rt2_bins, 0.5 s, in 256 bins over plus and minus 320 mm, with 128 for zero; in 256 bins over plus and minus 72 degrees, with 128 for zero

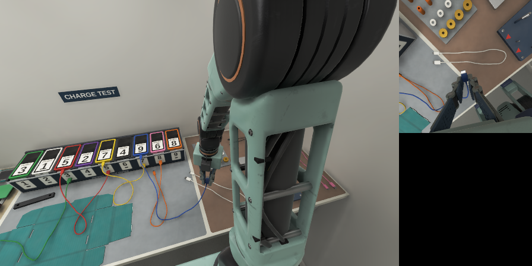R 350 -7 126, 0 0 -100, -46 -89 0, 15. Base. Camera 2 114 698, 73 -19 -65, -25 -97 0

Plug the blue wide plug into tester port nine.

0 152 161 120 128 127 169 255 128 128 128
